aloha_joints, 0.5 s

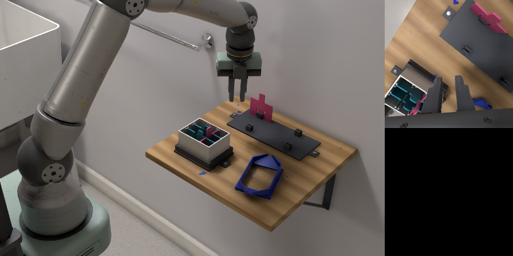R joints 17 27 9 92 -5 62 -51, 568 -98 134, -1 0 -100, 69 -72 -1, 18. Torso joints 506. Base. Camera -418 -851 899, 60 56 -57, 68 -73 0
[0.302, 0.474, 0.161, 1.604, -0.082, 1.079, -0.886, 0.16, 0.506, 0.000, 0.000, 0.000]

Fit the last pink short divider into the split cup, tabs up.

[0.318, 0.618, 0.234, 1.378, -0.142, 1.165, -1.201, 0.16, 0.506, 0.000, 0.000, 0.000]
